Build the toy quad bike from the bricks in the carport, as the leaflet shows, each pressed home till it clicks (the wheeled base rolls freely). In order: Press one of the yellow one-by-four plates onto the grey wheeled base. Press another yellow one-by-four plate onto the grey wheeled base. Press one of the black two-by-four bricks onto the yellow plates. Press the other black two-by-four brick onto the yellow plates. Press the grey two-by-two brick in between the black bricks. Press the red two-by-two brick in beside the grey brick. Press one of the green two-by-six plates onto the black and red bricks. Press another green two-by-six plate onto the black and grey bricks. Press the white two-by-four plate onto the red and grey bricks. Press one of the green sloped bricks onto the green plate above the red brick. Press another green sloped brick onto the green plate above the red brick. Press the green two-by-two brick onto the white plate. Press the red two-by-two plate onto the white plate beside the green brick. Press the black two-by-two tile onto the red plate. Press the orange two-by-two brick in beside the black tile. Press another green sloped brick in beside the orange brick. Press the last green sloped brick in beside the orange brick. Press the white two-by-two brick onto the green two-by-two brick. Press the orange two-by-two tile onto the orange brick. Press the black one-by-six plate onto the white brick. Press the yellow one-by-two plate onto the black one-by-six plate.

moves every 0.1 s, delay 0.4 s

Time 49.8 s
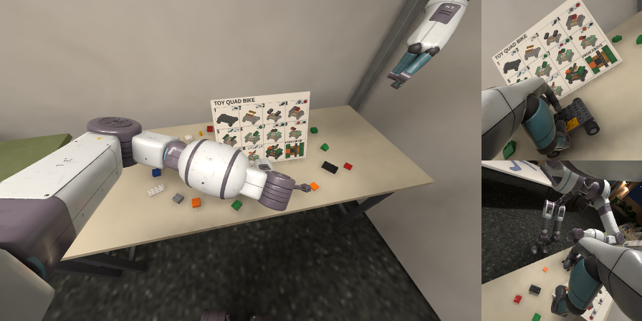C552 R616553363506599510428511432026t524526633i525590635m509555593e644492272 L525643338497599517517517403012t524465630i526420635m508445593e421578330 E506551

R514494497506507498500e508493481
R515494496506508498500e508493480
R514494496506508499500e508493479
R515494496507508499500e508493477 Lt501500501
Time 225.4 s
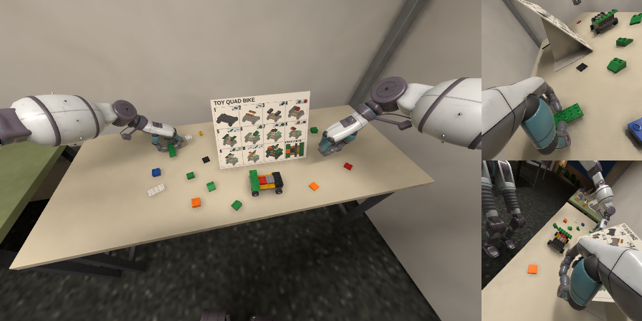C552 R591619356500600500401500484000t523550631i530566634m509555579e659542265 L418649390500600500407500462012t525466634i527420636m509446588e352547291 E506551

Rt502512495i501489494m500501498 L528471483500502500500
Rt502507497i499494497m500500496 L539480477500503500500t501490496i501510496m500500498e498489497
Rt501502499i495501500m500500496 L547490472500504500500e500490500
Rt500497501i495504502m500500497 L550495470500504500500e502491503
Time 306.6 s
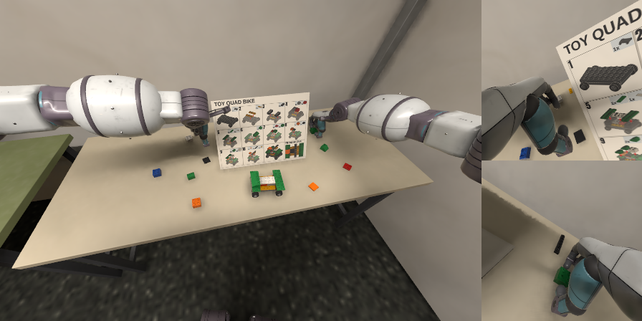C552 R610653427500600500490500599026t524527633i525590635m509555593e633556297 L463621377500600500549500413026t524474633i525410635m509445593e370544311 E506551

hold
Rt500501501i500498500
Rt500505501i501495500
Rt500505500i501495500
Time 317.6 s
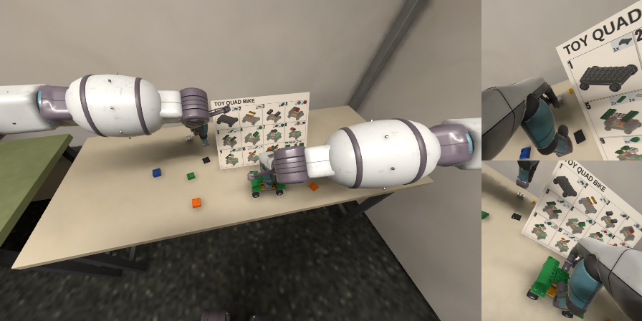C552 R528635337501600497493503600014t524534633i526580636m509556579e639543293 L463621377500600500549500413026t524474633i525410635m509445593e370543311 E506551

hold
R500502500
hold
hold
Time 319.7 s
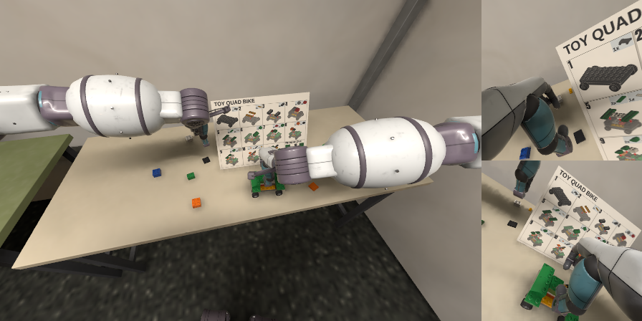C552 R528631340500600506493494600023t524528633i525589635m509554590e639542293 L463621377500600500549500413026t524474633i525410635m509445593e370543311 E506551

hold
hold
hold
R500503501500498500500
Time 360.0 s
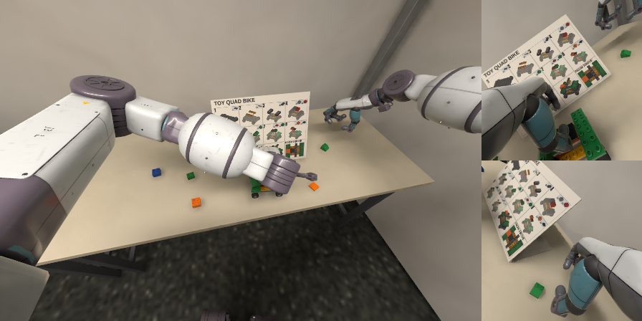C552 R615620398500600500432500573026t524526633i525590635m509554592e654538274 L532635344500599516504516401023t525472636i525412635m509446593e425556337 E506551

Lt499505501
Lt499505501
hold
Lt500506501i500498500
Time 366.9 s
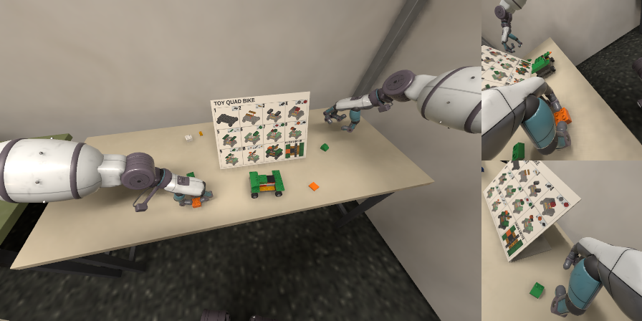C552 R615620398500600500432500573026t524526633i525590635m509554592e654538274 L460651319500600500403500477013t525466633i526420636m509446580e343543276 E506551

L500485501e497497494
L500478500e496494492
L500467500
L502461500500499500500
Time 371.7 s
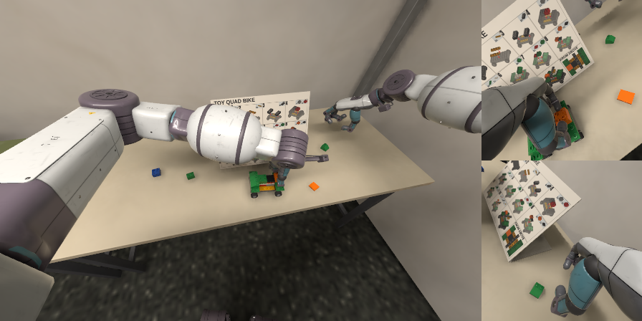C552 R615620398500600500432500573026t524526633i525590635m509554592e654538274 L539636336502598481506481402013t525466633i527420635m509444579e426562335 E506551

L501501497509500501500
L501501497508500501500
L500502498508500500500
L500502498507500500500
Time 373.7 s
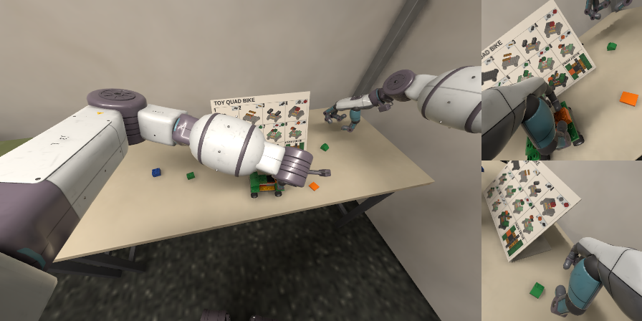C552 R615620398500600500432500573026t524526633i525590635m509554592e654538274 L540637336501600497506497400013t525466633i527420635m509444579e430563336 E506551

L500496499
hold
hold
hold
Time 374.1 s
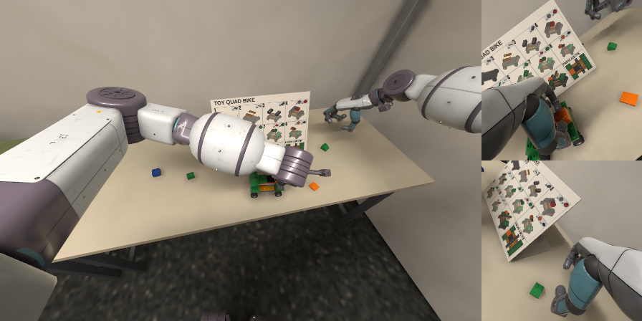C552 R615620398500600500432500573026t524526633i525590635m509554592e654538274 L539637336501600497506497400013t525466633i527420635m509444579e430562336 E506551

L500501501
L500503501
L500503500
L500502500
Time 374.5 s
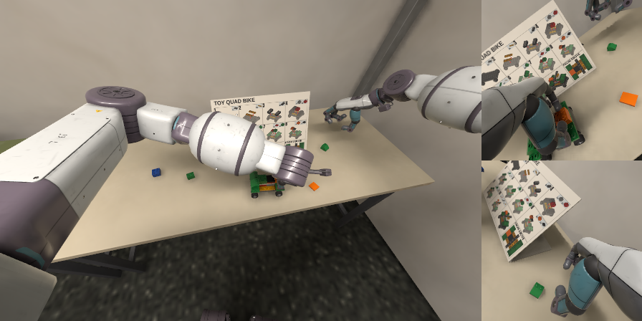C552 R615620398500600500432500573026t524526633i525590635m509554592e654538274 L539636336501600497506497400013t525466633i527420635m509444579e430561336 E506551

hold
L500501500
hold
hold
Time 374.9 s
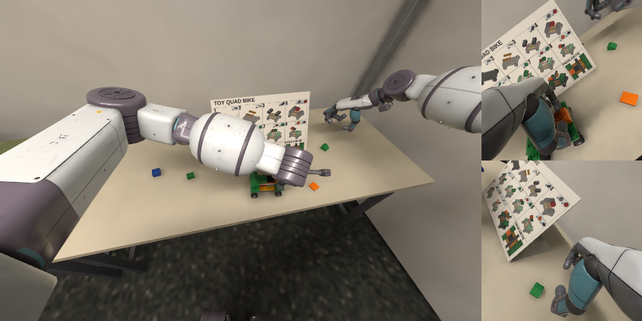C552 R615620398500600500432500573026t524526633i525590635m509554592e654538274 L539637336501600497506497400013t525466633i527420635m509444579e430562336 E506551

Lt501494498i501508497
Lt500500501i500501500
Lt500501500i500499500
L500500500
L500497500t500501500i500499500
L500493500t500502500
L500490500t500506501i499495499m500500501
L500490501501500500500t500505500i499494500m500501506
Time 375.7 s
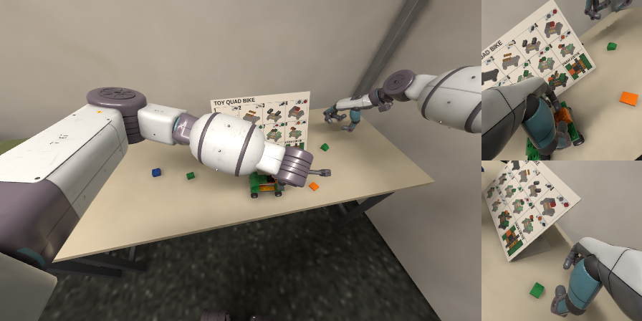C552 R615620398500600500432500573026t524526633i525590635m509554592e654538274 L539637336501600497506497400015t525467634i527419636m509444579e430562336 E506551

L499492503503501501500t500502500i499495500m500502509
L499495506505501501500t499500499m500502509e502492502
L499496508507501501500m500500507e503492502
L499497509508501500500m500499505e503494501
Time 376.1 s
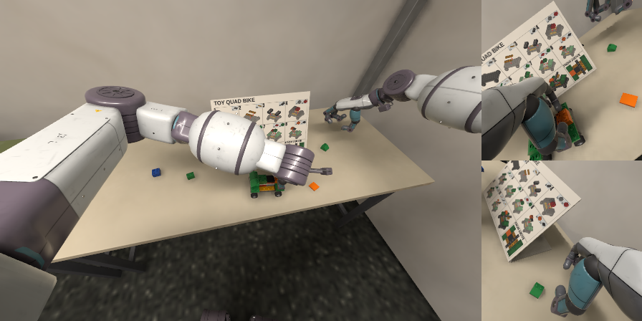C552 R615620398500600500432500573026t524526633i525590635m509554592e654538274 L539634336501600497506497400019t525470634i526417635m509444579e430561336 E506551

L499497509508501500500
L499498509508501501500
L499497508507501501500
L499498507506501501500
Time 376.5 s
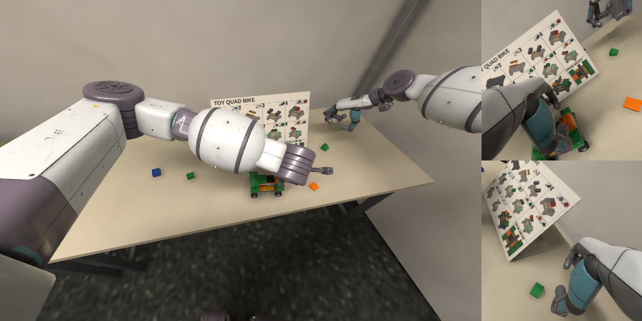C552 R615620398500600500432500573026t524526633i525590635m509554592e654538274 L539632338500600504505504400022t524472633i525412635m509447590e430558337 E506551

hold
hold
hold
L499503501
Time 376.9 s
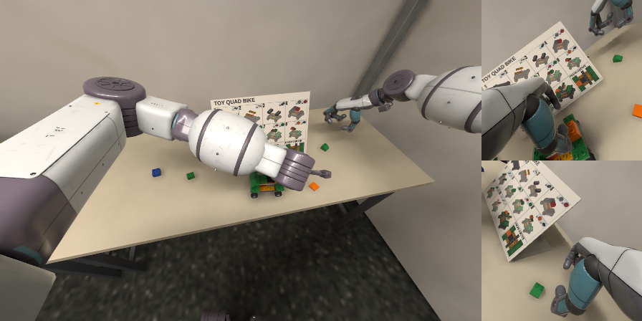C552 R615620398500600500432500573026t524526633i525590635m509554592e654538274 L539631343500599514504514401023t524472633i525412635m509445592e431557337 E506551

L498506502
L498507502
L500507501
L500507500
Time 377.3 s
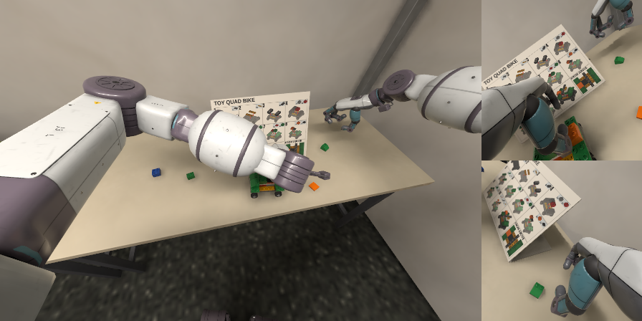C552 R615620398500600500432500573026t524526633i525590635m509554592e654538274 L538630344499598517503517402023t524472633i525412635m509445592e431556337 E506551

L500508500e502502500
L499511501e502504499
L500513501t500501502e502505499
L499515502501499500500e502507499
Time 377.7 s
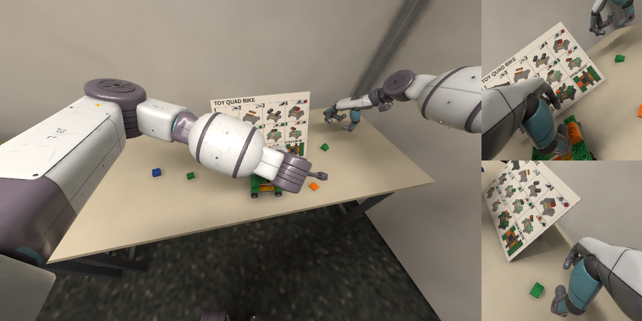C552 R615620398500600500432500573026t524526633i525590635m509554592e654538274 L538633344499599517503517402023t524472632i525412635m509445592e431558337 E506551

L499516502t501502503
L498516503t501503504
L498516503
Lt501504505
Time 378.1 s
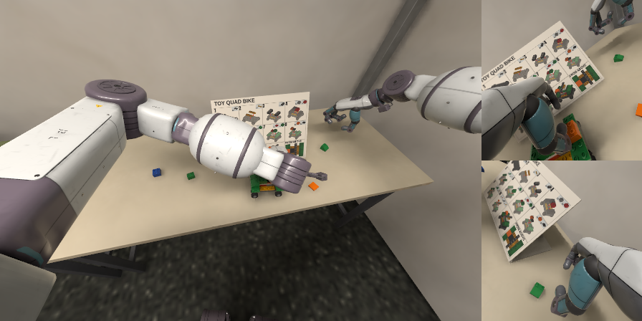C552 R616620398500600500432500573026t524526633i525590635m509554592e654538275 L539634344500599516503516401021t524470631i525412635m509445592e431559338 E506551

Lt501505506
L499513503
L499510503t501506507
L499508502
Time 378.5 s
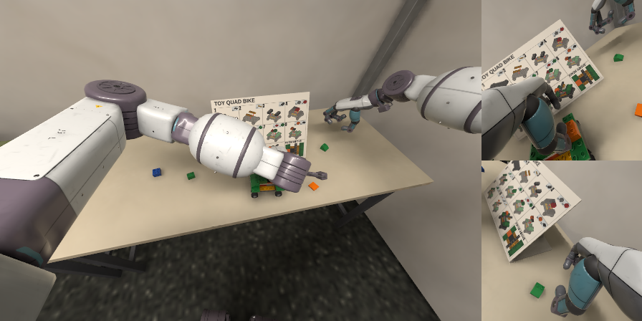C552 R616620398500600500432500573026t524526633i525590635m509554592e654538275 L539634344500599515504515401020t524469630i525412635m509445592e431559338 E506551

L498506502t500507506
L499504502
L499503501t500507504
L500503500
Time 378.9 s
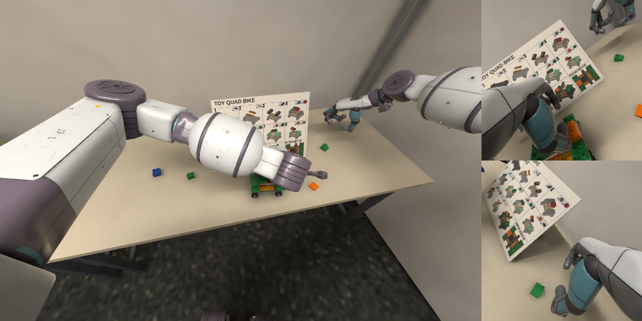C552 R615620398500600500432500573026t524526633i525590635m509554592e654538275 L539633344500599515504515401021t525470633i525412635m509445592e430558338 E506551

hold
Lt500505502
Lt500504501
hold
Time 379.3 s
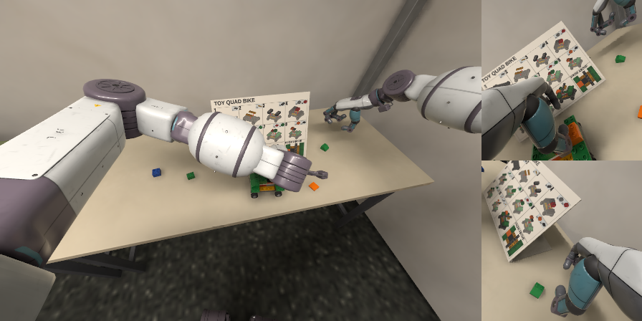C552 R615620398500600500432500573026t524526633i525590635m509554592e654538274 L538632344500599516504516401023t525472635i525412635m509445592e430558337 E506551

Lt499503500
hold
Lt499502500
Lt500501500
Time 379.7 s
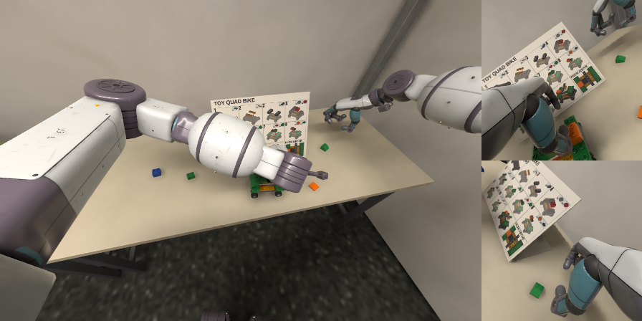C552 R615620398500600500432500573026t524526633i525590635m509554592e654538274 L538632344500599517504517402024t525474635i525412635m509445592e431558337 E506551

hold
hold
L500500500t500503500i499498500
L500496500500500500500e500495501
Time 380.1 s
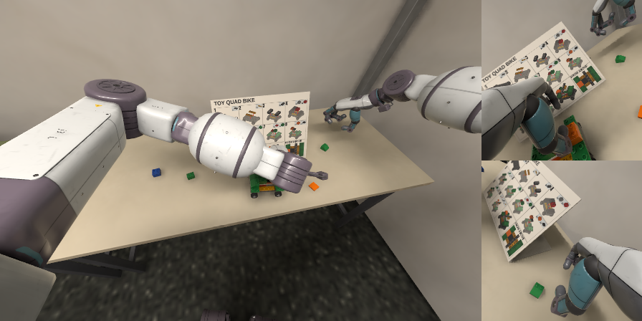C552 R615620398500600500432500573026t524526633i525590635m509554592e654538274 L538633344500599517504517402025t524474634i525412635m509445592e431558337 E506551

L500492500e501493501
L498488500t500499500e498491501
L489485500499499500500e488491499
L476483501499497499500t500498500e475489497
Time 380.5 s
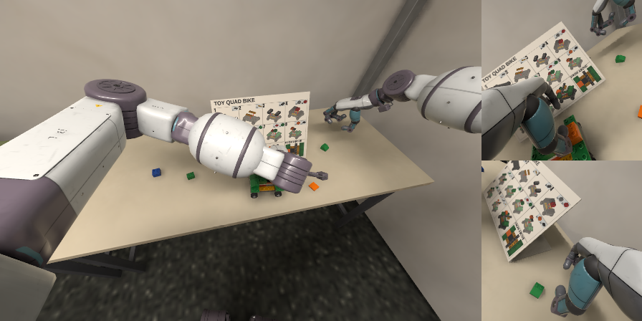C552 R615620398500600500432500573026t524526633i525590635m509554592e654538274 L538632344499599517504517402026t524475634i525411635m509445592e431558337 E506551

L460488501498495499500e462493492
L449496501497494499500e451495488
L444499501497493499500e447496484
L443500501497493499500e446495481
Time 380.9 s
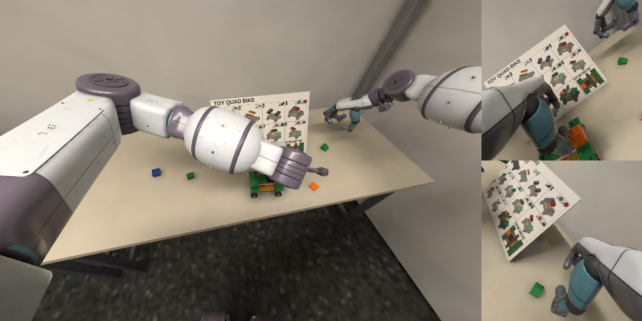C552 R615620398500600500432500573026t524526633i525590635m509554592e654538274 L535627344500599516505516401027t524475634i525410635m509445592e429555337 E506551

L443500501497493500500e446495478
L443501501496493500500e447496474
L443500501496493500500e448495471
L443500501497493500500e449493469
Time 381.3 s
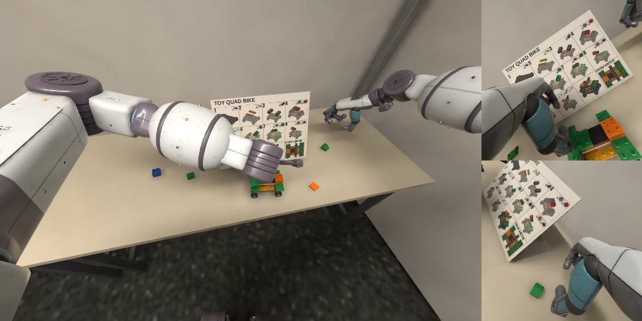C552 R615620398500600500432500573026t524526633i525590635m509554592e654538274 L515625344500599513514513402026t524474634i525410635m509445592e410552333 E506551

L443500501497493500500e450492466
L443500502497492500500e451493463
L443500502497492500500e454491461
L443501501497493500500e456492458
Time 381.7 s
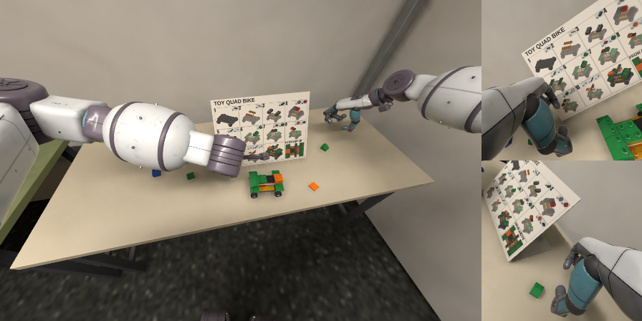C552 R615620398500600500432500573026t524526633i525590635m509554592e654538274 L492625345500600508523508403026t524474634i525410635m509445592e388550323 E506551

L444504501497493500500e459494457
L447509501497493500500e465497459
L461523501498495500500
L478535501499497500500
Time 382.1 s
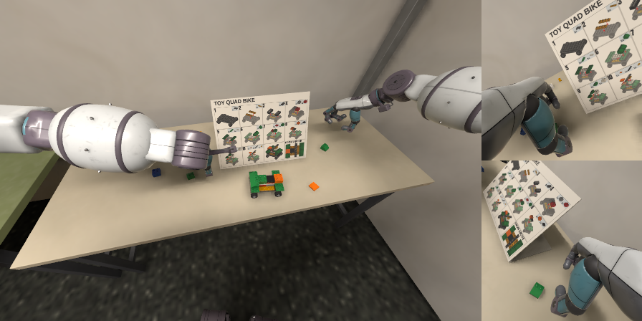C552 R615620398500600500432500573026t524526633i525590635m509554592e654538274 L468625345500600504534504406026t524474634i525410635m509445592e367547308 E506551

L491537500499499501500
L498527501
L501514500
hold
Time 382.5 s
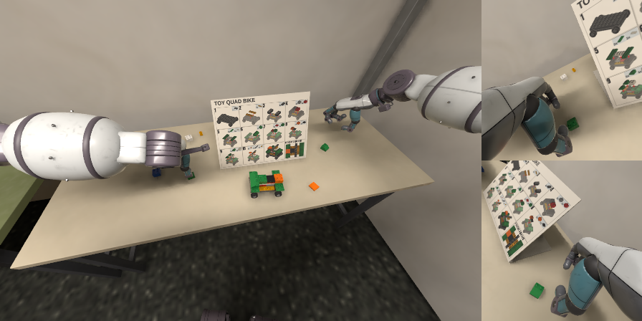C552 R616620398500600500432500573026t524526633i525590635m509554592e654538274 L450631346501600501541500409026t524474634i525410635m509445592e353546292 E506551

L500500499
Le500497501
hold
L500500501
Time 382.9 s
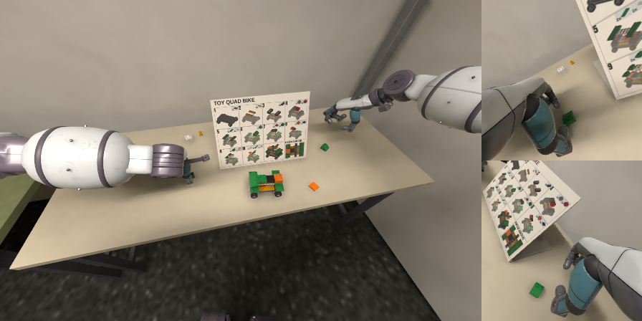C552 R615620398500600500432500573026t524526633i525590635m509554592e654538274 L448641346500600500542500409026t524474634i525410635m509445592e353551291 E506551

hold
hold
L497507507500502500500
L494515513500504500500
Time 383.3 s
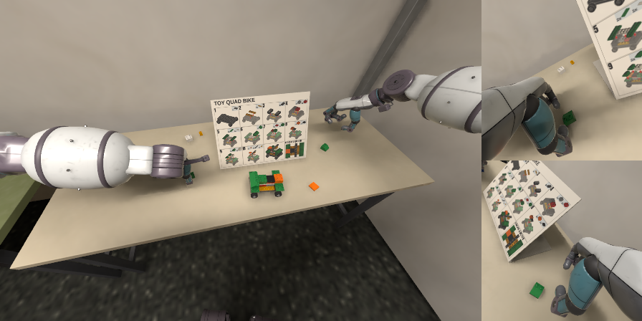C552 R615620398500600500432500573026t524526633i525590635m509554592e654538274 L448641346500600500542500409026t524474634i525410635m509445592e353550292 E506551

L494519513
L497518508500502499500
L499518503
L499517501e503503503
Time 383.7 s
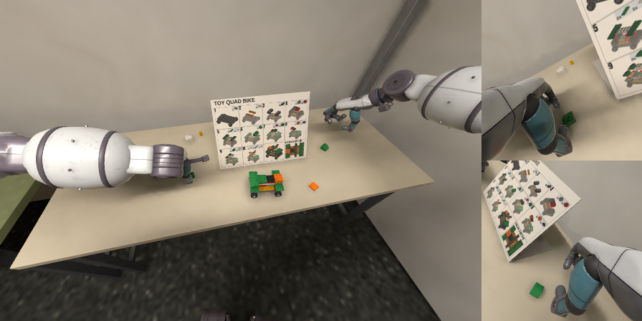C552 R615620398500600500432500573026t524526633i525590635m509554592e654538274 L447643348499600500540500408026t524474634i525410635m509445592e353551292 E506551

L500515500e503502504
L500512500
L500508499
hold
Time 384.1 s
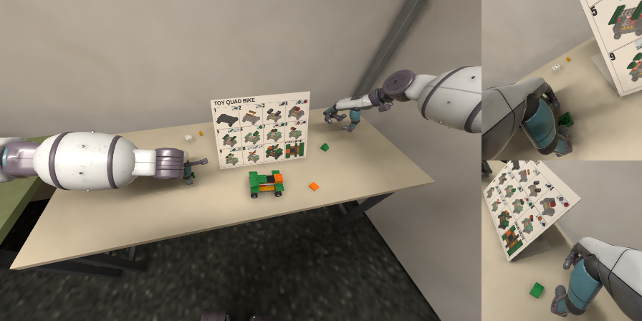C552 R615620398500600500432500573026t524526633i525590635m509554592e654538274 L446650350500600500538500407026t524474634i525410635m509445592e354553291 E506551

Lt500500499
hold
Lt500498499i500502500
Lt500495500i500505500
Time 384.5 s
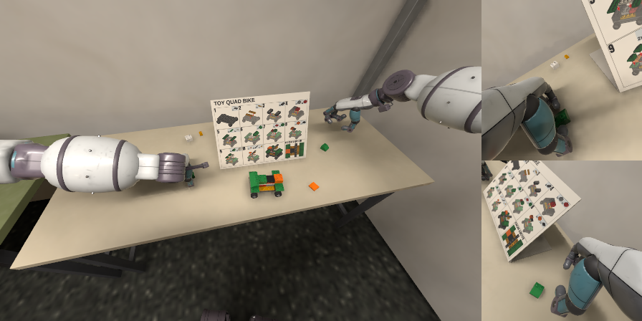C552 R615620398500600500432500573026t524526633i525590635m509554592e654538274 L446654350500600500538500407026t524474634i525410635m509445592e355554292 E506551

L500501500500501500500
Lt500496500i500505500
Li500504500
Li500504500
Lt500498500i500504501
Lt500497500i500504501
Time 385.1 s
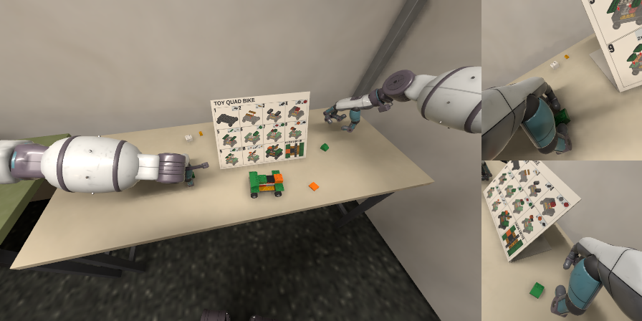C552 R615620398500600500432500573026t524526633i525590635m509554592e654538274 L446654350500600501537500407020t524470633i525414635m509445592e355555292 E506551

Lt500501500i500500501
Lt501496498i501504498m500500499
Lt501491497i502509496m500501496
Lt501487495i502512494
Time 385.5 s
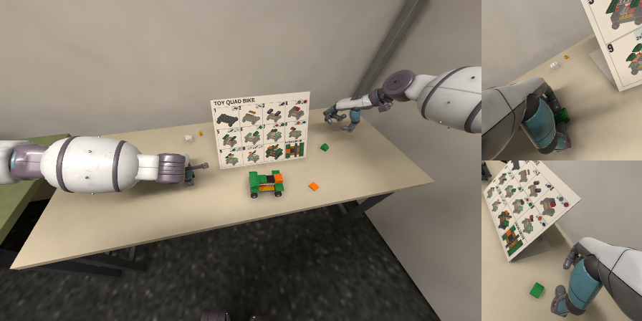C552 R615620398500600500432500573026t524526633i525590635m509554592e654538274 L446654350500600501537500407016t524468633i526418635m509445592e354555292 E506551

L500499500t501488496m500500496
L500496500t501487496i502513495m500500496
L500493500m500500496
L500491500m500500496
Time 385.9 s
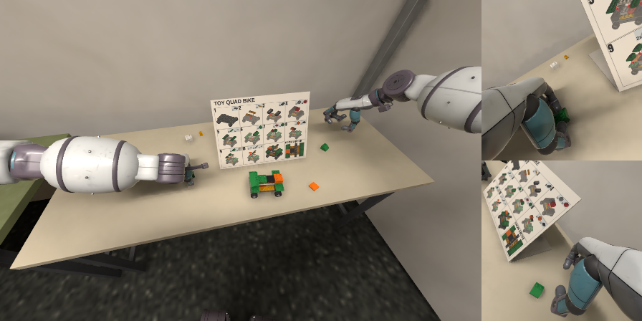C552 R615620398500600500432500573026t524526633i525590635m509554592e654538274 L446654350500600501537500407013t524466632i526420635m509446591e354555292 E506551

L500490500i502514494m500500496
L500490500
L500490500m500500497
L500485500
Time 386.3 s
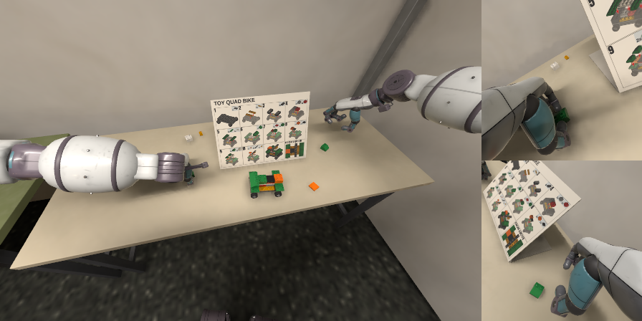C552 R615620398500600500432500573026t524526633i525590635m509554592e654538274 L446653350500600501537500407012t524466633i526419635m509446585e354554292 E506551

L500477500m500499498
L500466500e495484496
L503459499499502501500e495480497
L513459497500507501500
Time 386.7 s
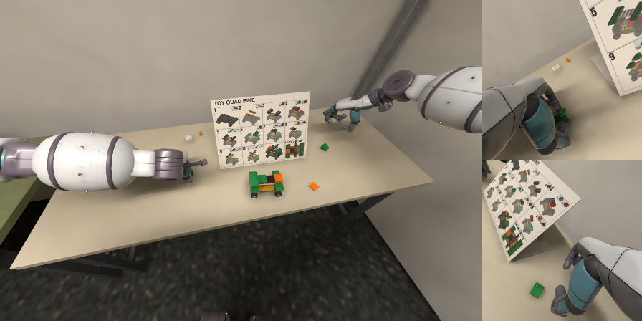C552 R615620398500600500432500573026t524526633i525590635m509554592e654538274 L446649350500600501537500407012t524466633i526420636m509446581e353553291 E506551

L525464494501514501500
L539478491502522501500
L549489489502528501500e511496516
L555498487502531501500e516498521
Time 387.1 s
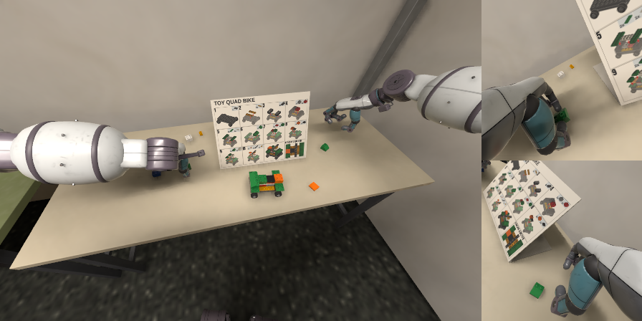C552 R615620398500600500432500573026t524526633i525590635m509554592e654538274 L447636350500600501536500407013t524466633i526420636m509445579e351547289 E506551

L556500488502531501500e518499523
L556501487502532501500e519500523
L556501486502532501500e522498525
L556500486502532501500e524496526
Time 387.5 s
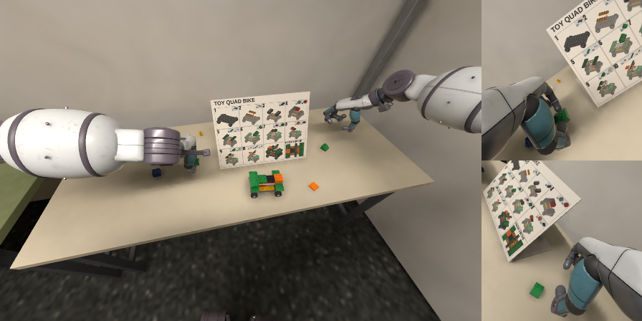C552 R615620398500600500432500573026t524526633i525590635m509554592e654538274 L461626347499600503509503400013t524466633i526420636m509445579e354544293 E506551

L556500487502531501500e529495528
L556501487502531502500e533493530
L556501487502532502500e536491530
L556500487502532502500e539488530
